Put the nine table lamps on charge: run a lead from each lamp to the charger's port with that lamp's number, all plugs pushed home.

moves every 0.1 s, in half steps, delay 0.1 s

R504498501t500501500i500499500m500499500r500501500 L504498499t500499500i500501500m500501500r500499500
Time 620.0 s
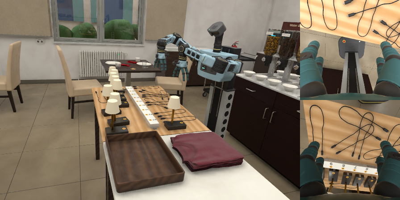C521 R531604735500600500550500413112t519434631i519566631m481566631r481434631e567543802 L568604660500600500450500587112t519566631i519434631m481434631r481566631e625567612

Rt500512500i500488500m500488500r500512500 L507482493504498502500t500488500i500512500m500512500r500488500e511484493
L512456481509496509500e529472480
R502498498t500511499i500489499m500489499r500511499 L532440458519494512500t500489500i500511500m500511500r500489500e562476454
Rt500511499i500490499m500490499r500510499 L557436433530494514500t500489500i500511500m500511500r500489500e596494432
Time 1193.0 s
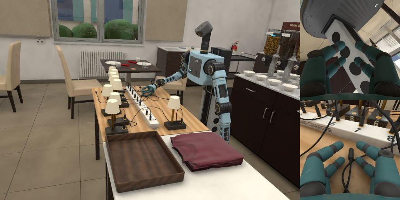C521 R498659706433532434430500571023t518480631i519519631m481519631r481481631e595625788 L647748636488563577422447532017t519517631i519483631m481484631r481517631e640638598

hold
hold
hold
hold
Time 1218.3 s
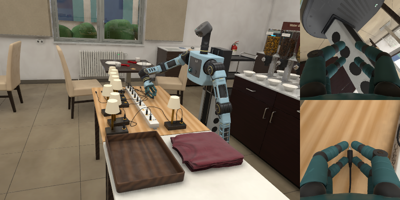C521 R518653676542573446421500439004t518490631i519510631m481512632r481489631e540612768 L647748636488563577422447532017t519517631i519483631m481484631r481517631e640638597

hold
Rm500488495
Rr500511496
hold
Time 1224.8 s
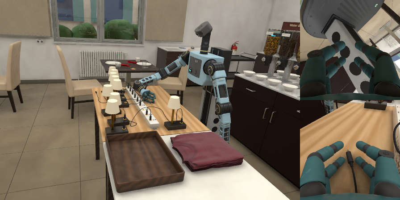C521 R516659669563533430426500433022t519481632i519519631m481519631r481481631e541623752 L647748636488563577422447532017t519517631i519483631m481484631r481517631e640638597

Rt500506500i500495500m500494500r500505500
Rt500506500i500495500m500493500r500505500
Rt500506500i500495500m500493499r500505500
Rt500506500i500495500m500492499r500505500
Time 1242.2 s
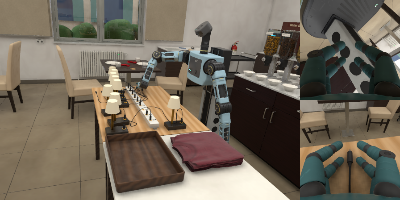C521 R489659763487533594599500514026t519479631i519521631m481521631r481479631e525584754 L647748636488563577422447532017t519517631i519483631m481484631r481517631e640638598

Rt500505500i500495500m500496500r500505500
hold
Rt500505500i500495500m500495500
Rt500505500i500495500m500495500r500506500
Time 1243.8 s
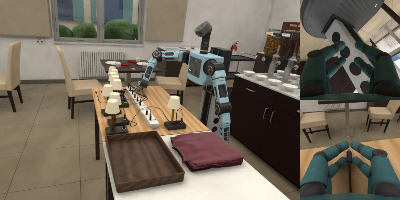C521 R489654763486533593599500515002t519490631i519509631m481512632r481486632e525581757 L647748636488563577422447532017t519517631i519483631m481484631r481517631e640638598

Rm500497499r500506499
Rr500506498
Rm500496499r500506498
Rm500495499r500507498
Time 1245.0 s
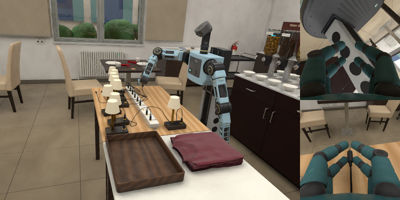C521 R490649763488538592599500513003t519490631i519510631m481513632r481488632e526577760 L647748636488563577422447532017t519517631i519483631m481484631r481517631e640638598

R491432491458518497500
R483428488458520497500m500489496r500510496
R472430482458524499500r500510496
R465436477458526499500
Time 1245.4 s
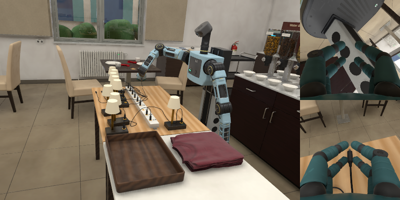C521 R488638761498560580600500503003t519490631i519510631m481512632r481488632e530568769 L647748636488563577422447532017t519517631i519483631m481484631r481517631e640638597

R459446471458528501500m500488495r500511495
R454456466457528503500
R453468462457528503500m500487495
R449476457459528505500r500512495
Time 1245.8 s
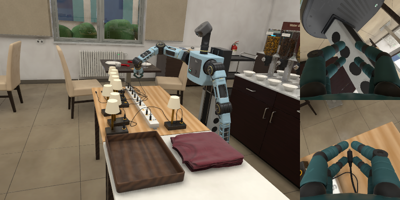C521 R482631756508575566599499489003t519490631i519510631m481512632r481488632e531566770 L647748636488563577422447532017t519517631i519483631m481484631r481517631e640638597

R450484453459528507500
R452490451459528509500m500486494
R454496450458526511500r500513494
R456498448460526513500
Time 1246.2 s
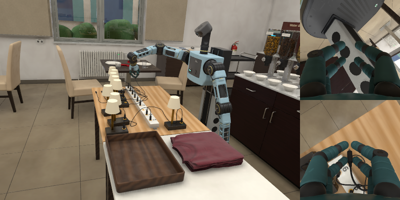C521 R474629748514588545596498474003t519490631i519510631m481512632r481488632e529567766 L647748636488563577422447532017t519517631i519483631m481484631r481517631e640638597

R458500448460526513500m500485494r500514494e492506481
R460502448460526515500e492504485
R464504451459528517500m500485493
R466506453459528519500m500484493
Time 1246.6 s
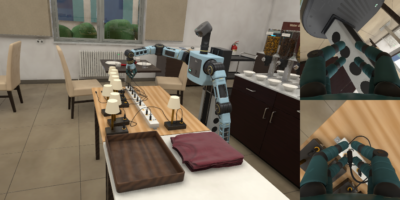C521 R466630738512597520591497459003t519490631i519510631m481512632r481488631e527568762 L647748636488563577422447532017t519517631i519483631m481484631r481517631e640638598

R469508456461528519500r500515494
R471512458461526519500
R473514462463526521500
R472518466463526523500m500483492r500516493
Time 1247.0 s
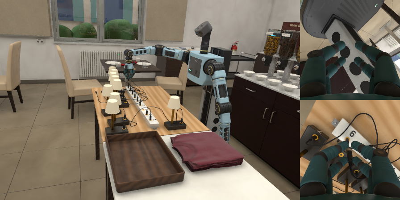C521 R461631732505600501585497448003t519490631i519510631m481512632r481488632e527569764 L647748636488563577422447532017t519517631i519483631m481484631r481517631e640638598

R472522470463528523500
R469528474465528524500
R464534479467528522500r500517493
R464540483471526520500m500482492
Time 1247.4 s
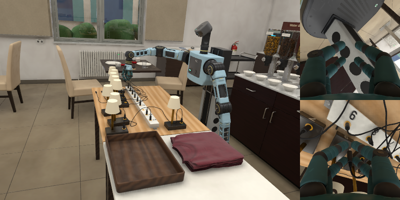C521 R455636726489597480576495435003t519490631i519510631m481512632r481488632e530574769 L647748636488563577422447532017t519517631i519483631m481484631r481517631e640638598

R463544489478522517500
R467544494484518514500r500518492
R476532497491512511500m500482491
R488520500m500481491
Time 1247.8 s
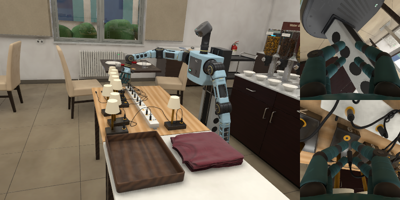C521 R449642725480594472570494428003t519490631i519510631m481512632r481488632e530577770 L647748636488563577422447532017t519517631i519483631m481484631r481517631e640638598

Rr500519491
hold
R502500500
Rm500480491r500520491
R504502501
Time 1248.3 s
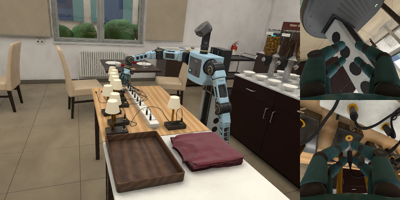C521 R448643725477593472568494427003t519490631i519510631m481511631r481488632e530579770 L647748636488563577422447532017t519517631i519483631m481484631r481517631e640638598

R513516506502500502500m500480490r500520490
R521530513501500504500r500521490
R521534513501500504500m500479490
R515528510
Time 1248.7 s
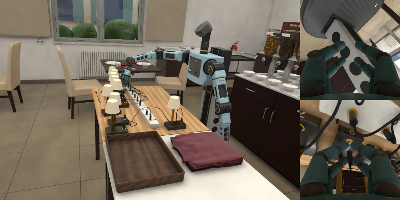C521 R450647726476593472568496427003t519490631i519510631m481511632r481488632e531580773 L647748636488563577422447532017t519517631i519483631m481484631r481517631e640638598

R507520505e500500502
R504516501m500479489r500522489
R502512500m500478489
R502510500
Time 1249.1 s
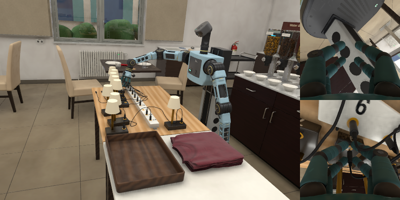C521 R451650726476593472569496427003t519490631i519510631m481511632r481488632e531580773 L647748636488563577422447532017t519517631i519483631m481484631r481517631e640638597

hold
Rr500523489
hold
Rm500477488r500523488
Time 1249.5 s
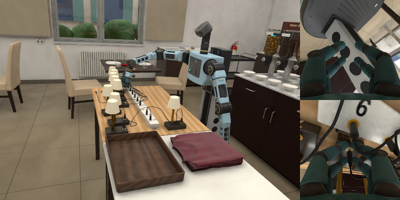C521 R451651727475593472569496427003t519490631i519510631m481511632r481488632e531580773 L647748636488563577422447532017t519517631i519483631m481484631r481517631e640638597

hold
Rr500524488
hold
R500506500501500496500m500476488
R500510498501500494500r500524487
R500512498m500476487
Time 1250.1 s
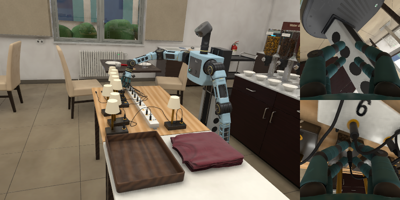C521 R451651727476593472569496427003t519490631i519510631m481511632r481489632e531580773 L647748636488563577422447532017t519517631i519483631m481484631r481517631e640638597

R500514498r500525487
R502516500
R502516500m500475487
hold
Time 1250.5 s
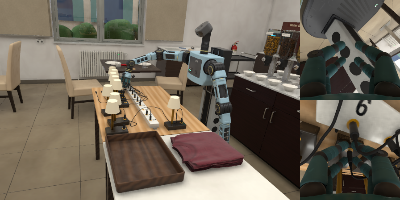C521 R450652726477593472568495427003t519490631i519510631m481512631r481489631e530581771 L647748636488563577422447532017t519517631i519483631m481484631r481517631e640638597

Rr500525487
Rm500474486
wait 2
R500514500r500526487
R500516500
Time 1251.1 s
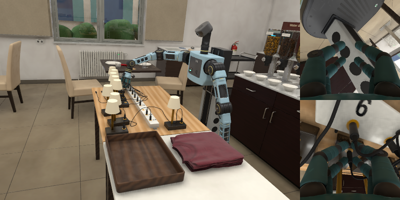C521 R450652726477593472568495427003t519490631i519510631m481512632r481489631e530581771 L647748636488563577422447532017t519517631i519483631m481484631r481517631e640638597

R500518500m500473485
R500518500
R500520500502500496500
hold
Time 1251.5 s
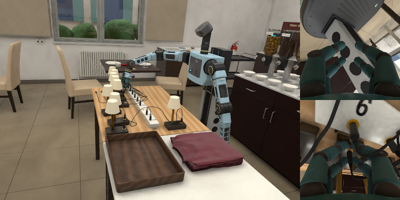C521 R450652726477593472568495427003t519490631i519510631m481511631r481489631e530581771 L647748636488563577422447532017t519517631i519483631m481484631r481517631e640638597

Rm500472485r500527486
R500516498
hold
R500514500m500472484
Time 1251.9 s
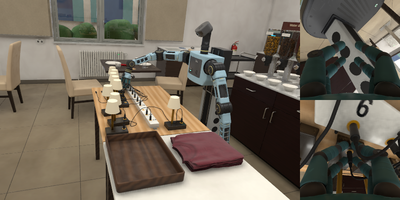C521 R450653726477593472568495427003t519490631i519510631m481511631r481489631e530582770 L647748636488563577422447532017t519517631i519483631m481484631r481517631e640638597

R502508500
R502504500
R502498500m500471484r500528486
R502496500
R502496500r500528485
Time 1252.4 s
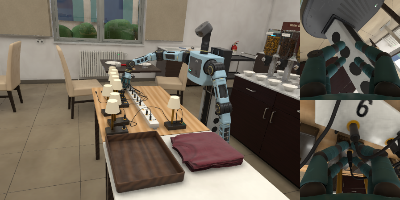C521 R450653726477593472568495427003t519490631i519510631m481511631r481489631e530582771 L647748636488563577422447532017t519517631i519483631m481484631r481517631e640638597

R502496500
Rm500470483
Rr500529484
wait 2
Rm500470482
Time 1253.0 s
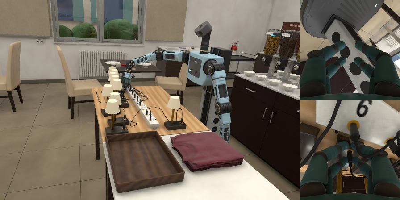C521 R450653726478594473568495427003t519490631i519510631m481511632r481489632e530581771 L647748636488563577422447532017t519517631i519483631m481484631r481517631e640638597

hold
R502496498m500469482r500529483
hold
Rr500530483
Rm500469481
hold
Rr500530482
hold
Rm500468480
R504500499
R504504499t500494500i500507500m500474482r500525483
Rt500483500i500517500m500485487r500514488
Ri500516500m500488487r500511488
Rm500491490r500509491
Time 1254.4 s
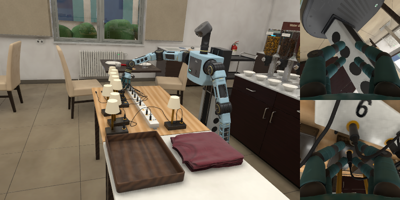C521 R450653726478594473568495427023t519480631i519519631m481511629r481488629e530581771 L647748636488563577422447532017t519517631i519483631m481484631r481517631e640638597

Rt500493501m500494493r500507493
Rt500493501i500506500m500497496r500505495
Rt500492501m500500498r500503497
Rt500492502i500506501m500502501r500500499
